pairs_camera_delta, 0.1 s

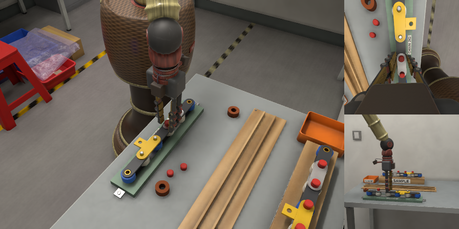R -14 16 858, 1 70 71, -84 -38 38, 33. Base. Camera 1481, -1 -70 -72

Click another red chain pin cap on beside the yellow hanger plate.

position x=+0 y=-2 z=-2 | base forward=+0 left=+0 turn_left=+0.0
